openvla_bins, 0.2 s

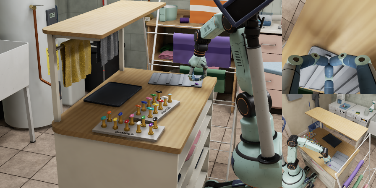R 290 -74 2171, -11 88 45, -97 -19 13, 4, tips 0 -10 133, 9 5 132, -8 5 132. Base. Camera 1600, 0 -93 -36

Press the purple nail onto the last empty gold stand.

139 125 146 137 91 114 7 128 128 128 128 128 128 128 128 128 128 128 128
